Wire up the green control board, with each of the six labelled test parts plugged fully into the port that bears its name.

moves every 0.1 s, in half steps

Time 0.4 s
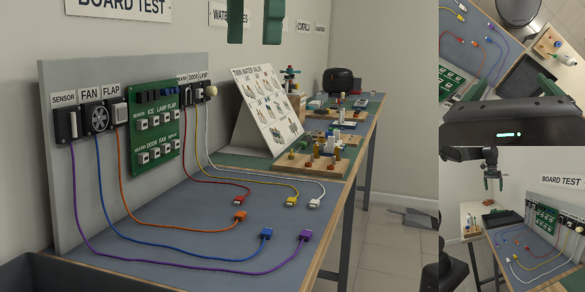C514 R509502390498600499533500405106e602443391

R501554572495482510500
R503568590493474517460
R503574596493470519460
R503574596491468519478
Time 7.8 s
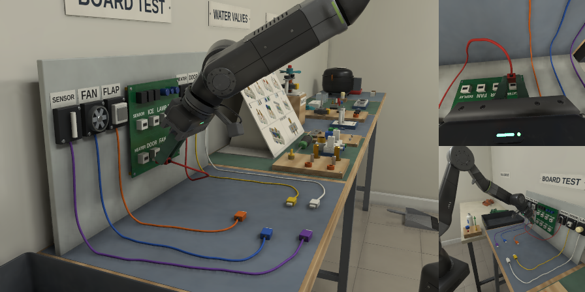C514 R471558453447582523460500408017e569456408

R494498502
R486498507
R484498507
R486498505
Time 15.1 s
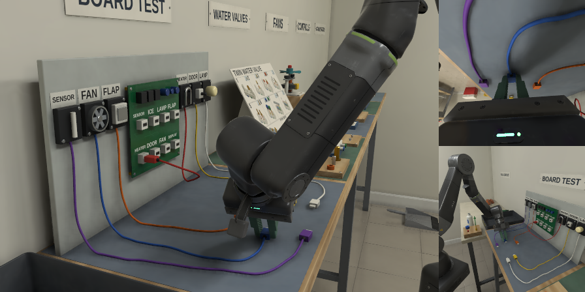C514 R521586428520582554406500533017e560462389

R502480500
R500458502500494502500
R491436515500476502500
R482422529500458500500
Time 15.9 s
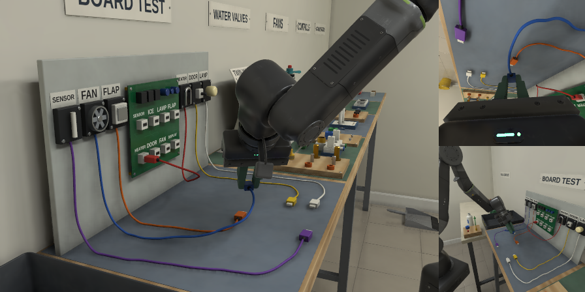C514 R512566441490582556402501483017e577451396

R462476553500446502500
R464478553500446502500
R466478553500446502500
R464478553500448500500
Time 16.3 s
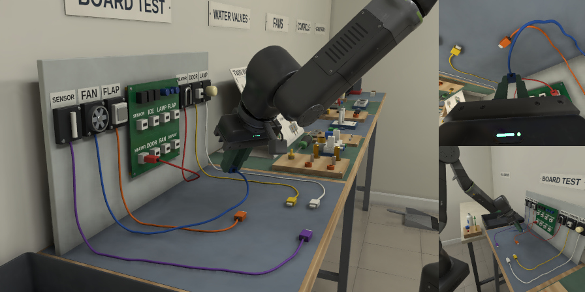C514 R503561453469582548416500445017e582449403

R462480551500448500500
R460482549500450500500
R457486547502454500500
R455488545502458500500
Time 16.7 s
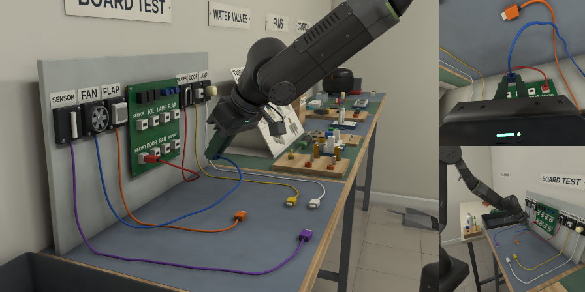C514 R494558464454582534440500420017e582450409

R453492542502462500500
R445496538500468500500
R440502535500474500500
R452504524
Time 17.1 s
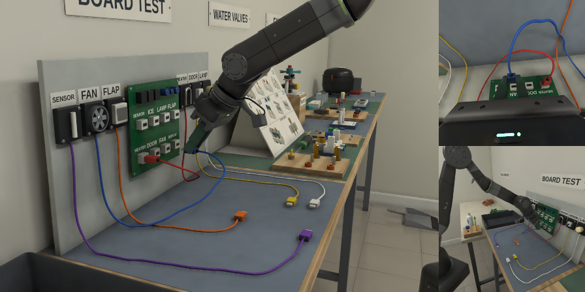C514 R482558472448582523459500409017e575454415

R471502512
R490500503502498500500
hold
R504498498
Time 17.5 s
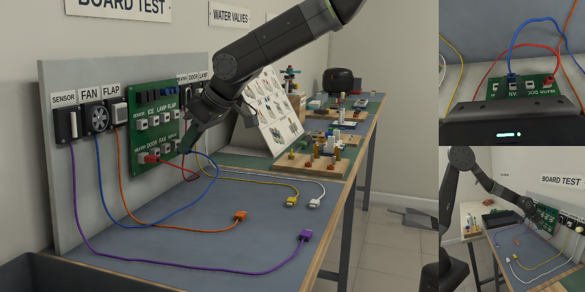C514 R479559473448582523460500408017e572456417

hold
hold
hold
hold
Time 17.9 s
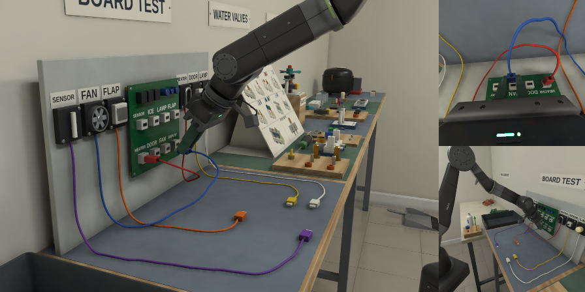C514 R479559473448582523460500408017e572456417

R502496498
hold
R502498498
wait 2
R496498500
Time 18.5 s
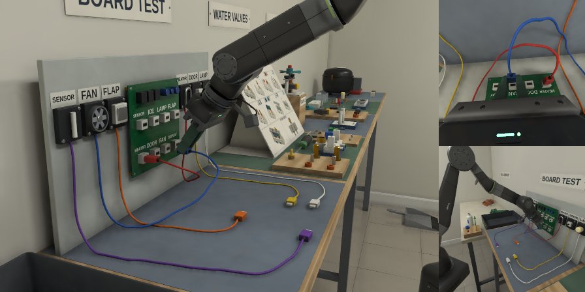C514 R479558473448582523460500408017e572456417

R488498505
R484498507
R486498505498500502500
R488498505
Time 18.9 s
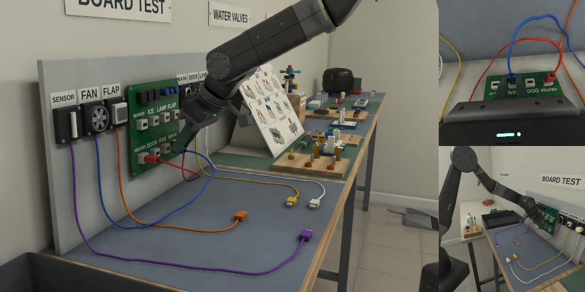C514 R476559474448582523460500408017e570458418

R488496505
R488498505
R484498505
R481498507
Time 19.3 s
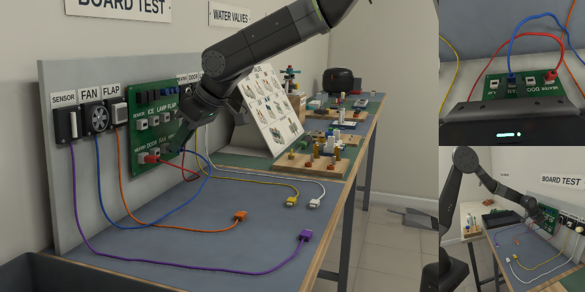C514 R474558475448583522460499408017e568459419

R477498510502500502500
R477498510
R477498510
R486498505
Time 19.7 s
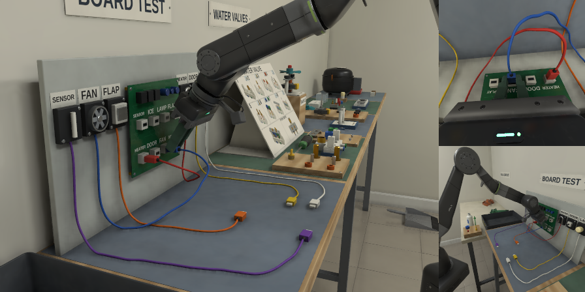C514 R473558476449583522460500408017e567460419

R492498503
R498498500
R504498498
R508498495
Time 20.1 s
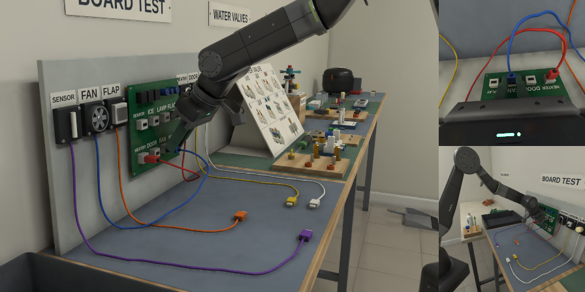C514 R473558476448582522460500408017e568459419

hold
hold
R504496498500500500500
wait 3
R504496498500500500512
hold
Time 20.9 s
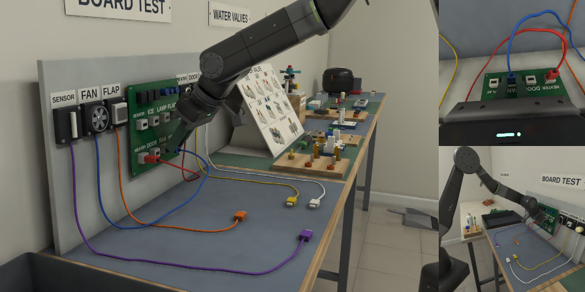C514 R473558476447582523460500408017e568459419

hold
hold
R506498498
R514490493
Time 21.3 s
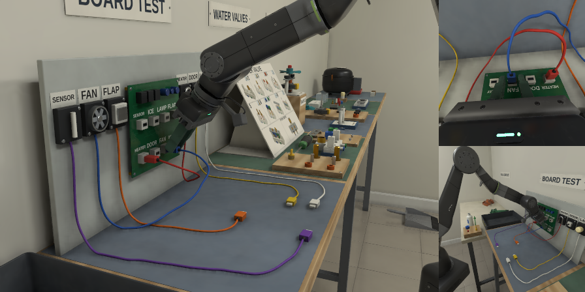C514 R474558476447582523460500408029e568459418

R527478490500498500500
R551466482500488500500
R573464479500476500504
R583474482500462500500
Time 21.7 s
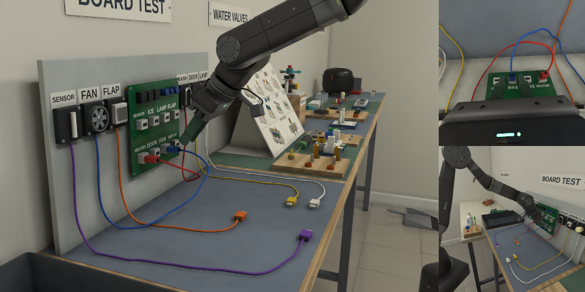C514 R483552472445582518468500405029e578453416

R581494486500454498500
R571510491500450500500
R566518491500448500500
R562518493500448500500
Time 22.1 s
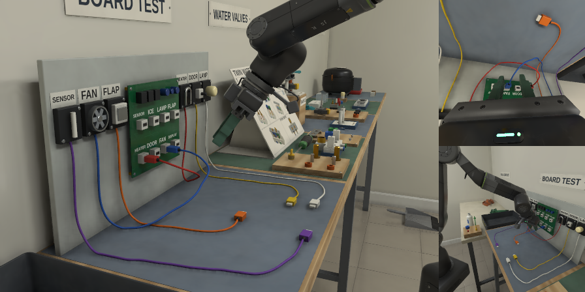C514 R499554470442582498503500400033e587450419

R562518493500450500500
R560520494500450500500
R558520494500448498500
R558520496500448498500
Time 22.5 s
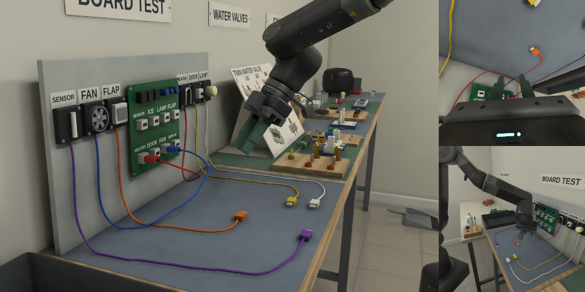C514 R512558469447582477540500408033e589451426

R560520494500450500500
R560522494500450500500
R560526494500450500500
R562532493500450500500
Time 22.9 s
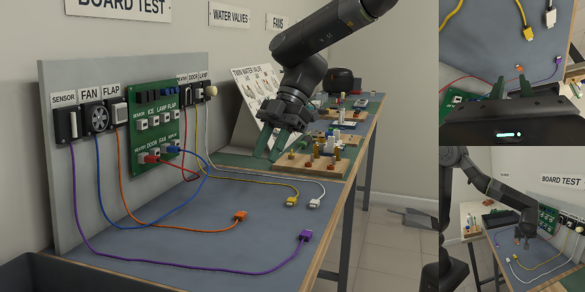C514 R524563468459582459571500429033e588454433

R562538493500450498500
R556546494500454498500
R548550492500460500500
R536542493500474500500
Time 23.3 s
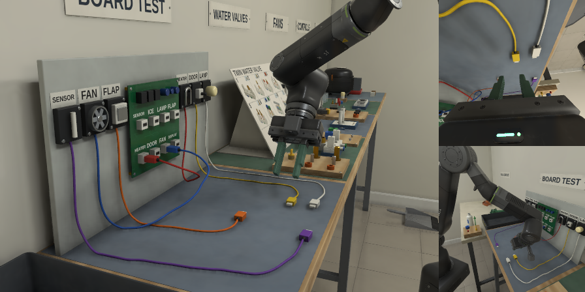C514 R536572467475582448590500457033e584458440

R522530496
R510516497502498500500
R504504498
hold
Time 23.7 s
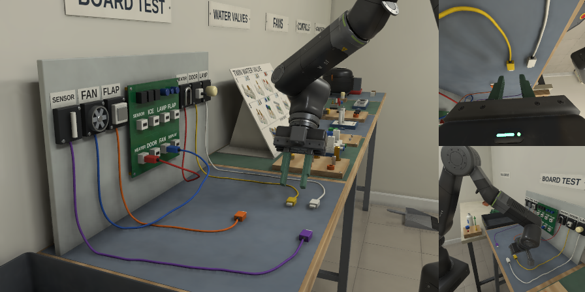C514 R539577467478582447592500462033e583460442

hold
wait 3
R498500498
hold
hold
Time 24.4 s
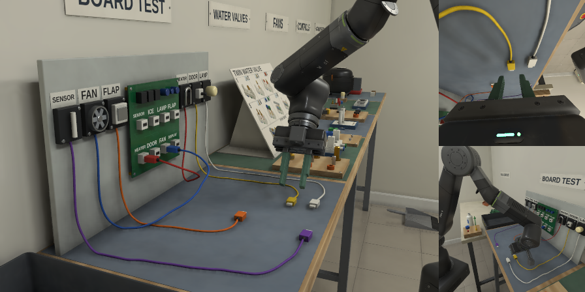C514 R539577467478582447592500462033e583460442

hold
R502510500
R502524502
R502534500
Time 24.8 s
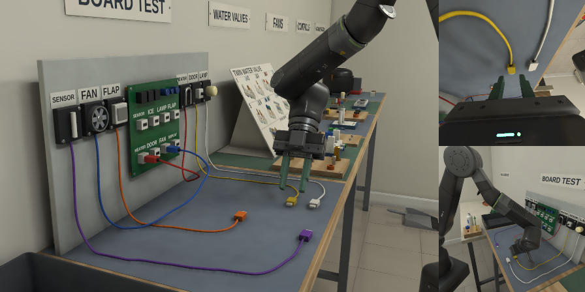C514 R539580467478582447592500462033e582461443

R502536500
R500526498
R500516498500500500467
R502508498
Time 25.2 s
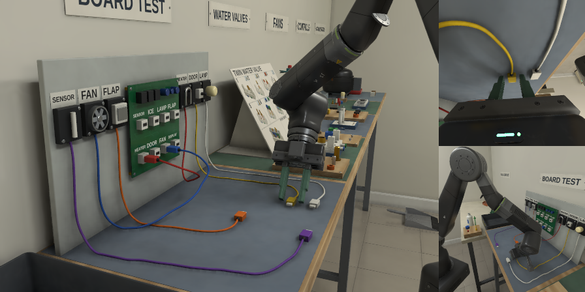C514 R539586467478582447592500462033e579464446

R502502500
hold
hold
hold
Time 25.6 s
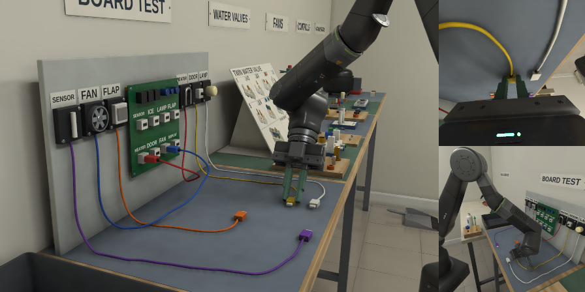C514 R539586467478582447592500462017e579464446

R500496498
R500480498
R498460498500504500500
R486438495500522500500
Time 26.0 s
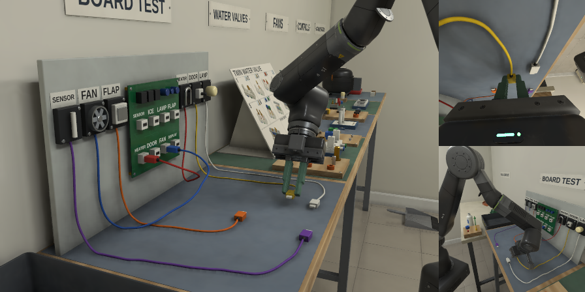C514 R538580467477582448591500459017e581462444

R469426490500538500500
R453434487500548500500
R443452486500550500500
R439468487500550500500
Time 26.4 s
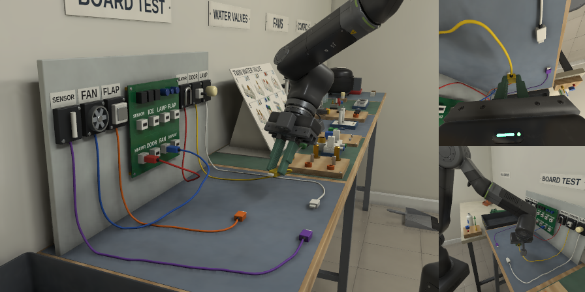C514 R527568465460582459571499430017e587454434

R439476487500550502500
R439480487500550502500
R441480486500552500500
R441480486500552500500
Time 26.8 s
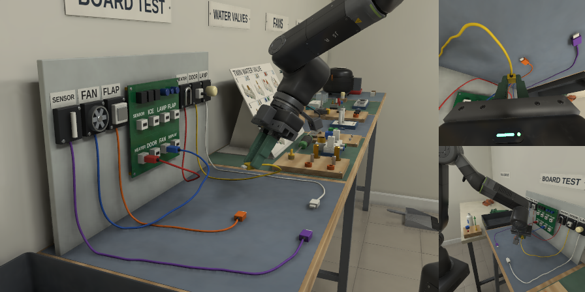C514 R514563462448582477540499408017e589451425

R443480486500550502500
R443482486500550500500
R441482488500550500500
R437482489500552500500
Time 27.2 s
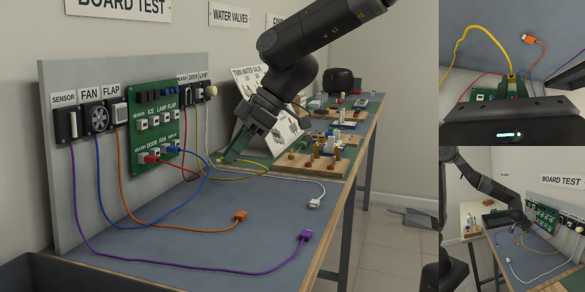C514 R501560460443582497504499400017e588449417

R435484491500552500500
R431486495502550500500
R428490501502546502500
R424496508500538502500
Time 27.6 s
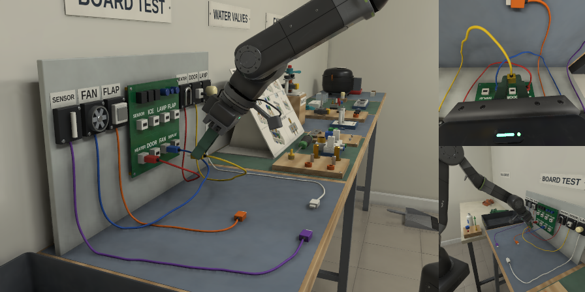C514 R486558460446582518469500405017e581451411

R427502516500528502500
R445504518500516502500
R469502514
R488500507
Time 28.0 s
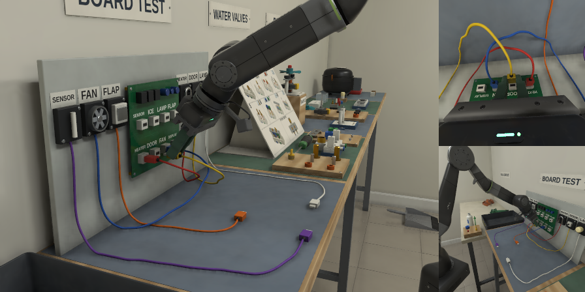C514 R475558463447582523460500408017e571456412

hold
R502498500
hold
hold
hold
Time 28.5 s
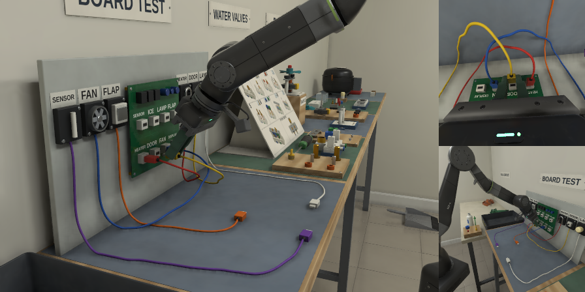C514 R475559463447582523460500408017e570456412

R504496498
R506496498
hold
hold
hold
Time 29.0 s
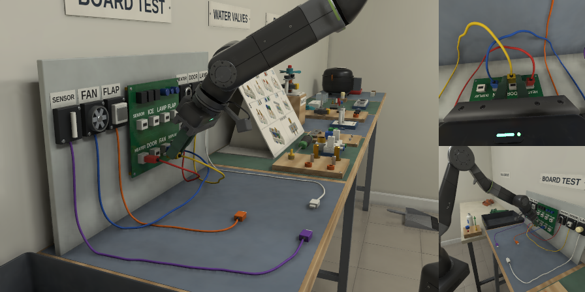C514 R475558463447582523460500408017e571456412

R494498502
R486498505
R484498507
R486498505
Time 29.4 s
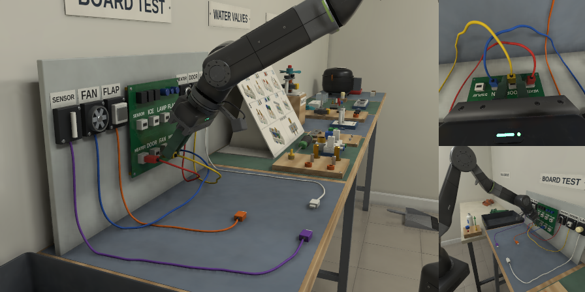C514 R472559464447582523460500408017e569457413

R488498505
R488498505
R488496505
R484498505
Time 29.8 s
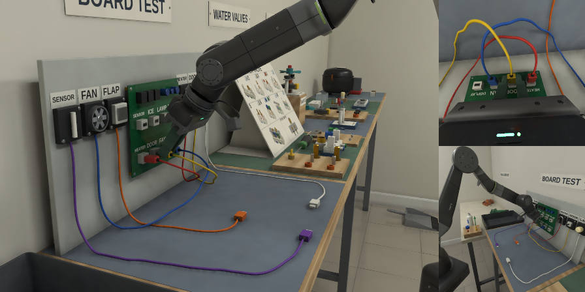C514 R470559465448582523460500408017e567459414

R481498507
R479498510
R483498507
hold
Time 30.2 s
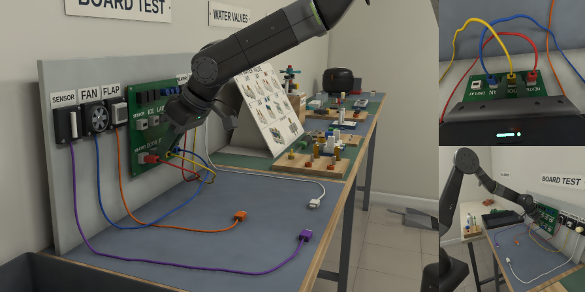C514 R469559466449583522460500408017e566460414

R488498505
R494498502
R502498500
R506498498
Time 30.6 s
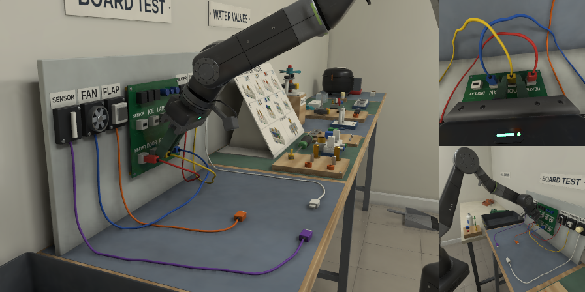C514 R469559466448582523460500408017e566459414

R508498497
hold
hold
R504496498500500500500
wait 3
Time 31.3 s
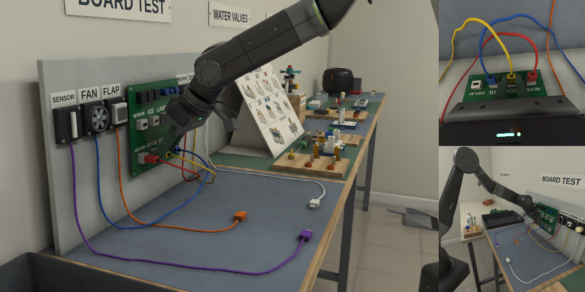C514 R469559466447582523460500408017e567459414

R504496498500500500512
hold
hold
hold
R508494497
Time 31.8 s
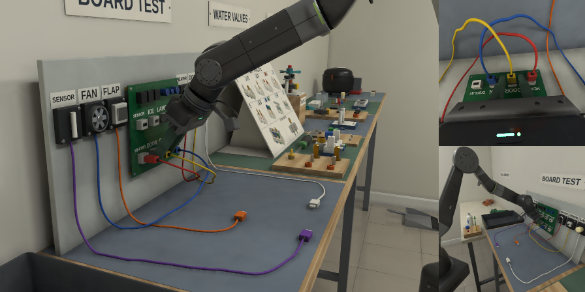C514 R469558465447582523460500408029e567459414

R519484493
R535472485500508500500
R551466478500524500500
R558474474500540500504
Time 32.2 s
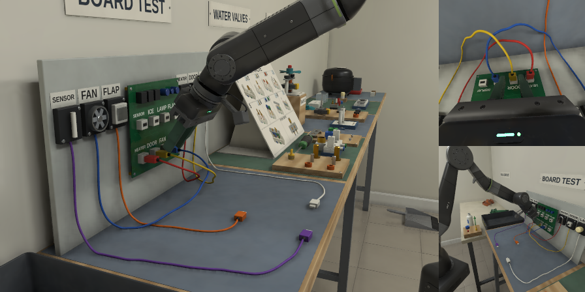C514 R476554463449582527453500412029e573454411

R558490472500548500500
R554504474500552500500
R549514478500554500500
R545518481500556500500
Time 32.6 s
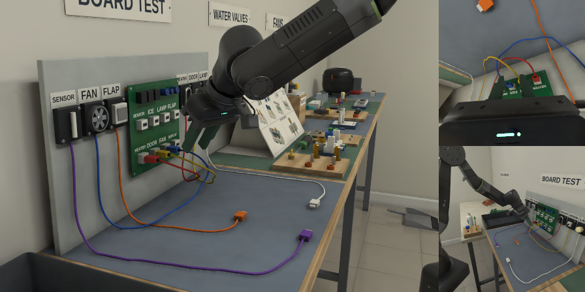C514 R487554458463582544424500435033e577452405

R541522483500556500500
R539526483500554500500
R539526481500554500500
R539528483500554502500
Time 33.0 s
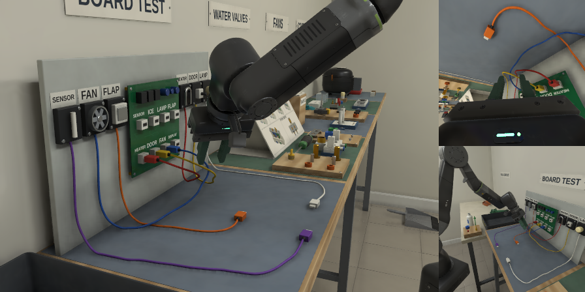C514 R496559454484582555404500471033e573454402

R539528483500554502500
R539532483498554500500
R539536481498554500500
R539542483500550500500
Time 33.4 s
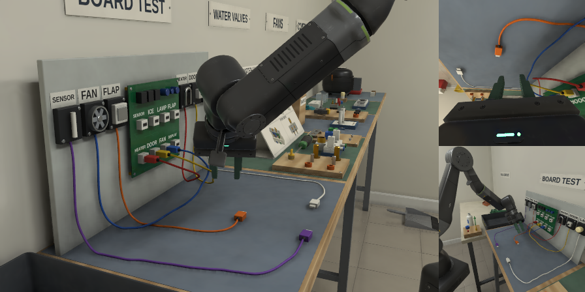C514 R504567450506582557401499511033e566457400

R535544485500546498500
R529540488500536500500
R521532490500522500500
R517520493500510500500
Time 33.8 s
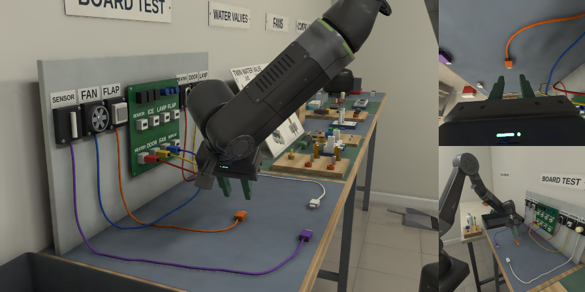C514 R509575448521582554407500536033e559462400

hold
hold
R502500500
hold
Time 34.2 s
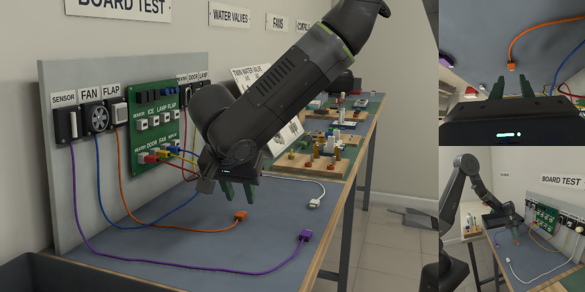C514 R510577447522582553407500538033e559462400

R502504500
R502514500500502500500
R502526500500504500500
R500534500500504500500
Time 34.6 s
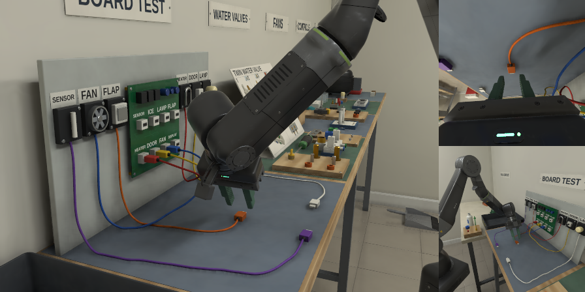C514 R510580447522582553408500539033e556464400

R500534500
R502526500
R504514500500500500467
hold
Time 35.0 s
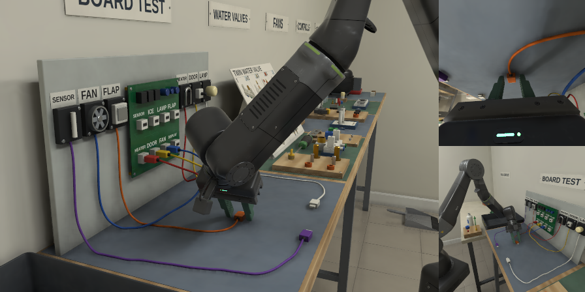C514 R510586448523582553408500540033e553467400

hold
hold
hold
hold
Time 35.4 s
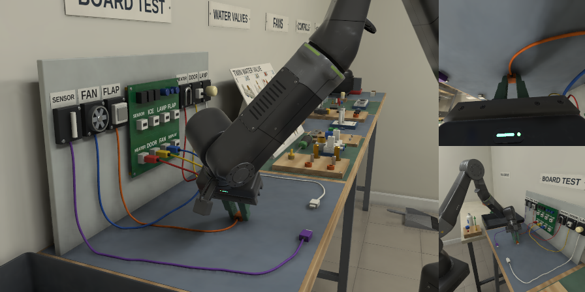C514 R510586448523582553408500540017e553468400

R502492500
R502472500
R500448502500490500500
R497428510500468500500
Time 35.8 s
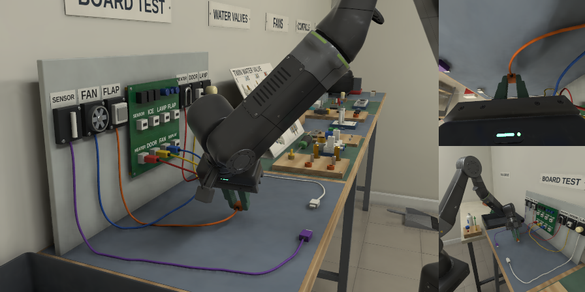C514 R510579448520582554406500534017e556464400

R494420521500452500500
R490424529500446502500
R487434535500446502500
R485444537500444500500
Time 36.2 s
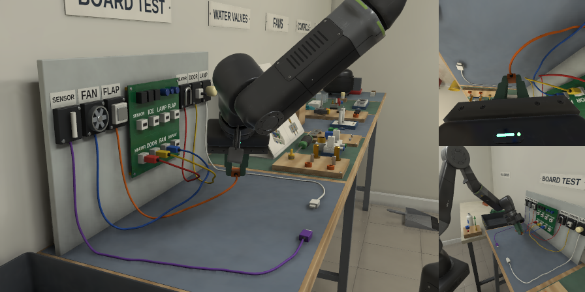C514 R507563455497582557400500495017e571454402

R485450539500444500500
R485452541500444500500
R485452541502444500500
R485454539500446500500
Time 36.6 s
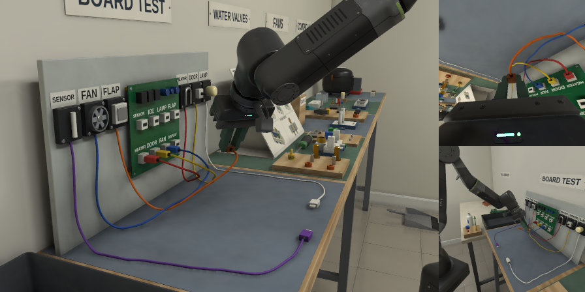C514 R503553464474582551411500454017e583449405

R483456539500446500500
R479454542500446500500
R475456544500446500500
R465460547502448500500
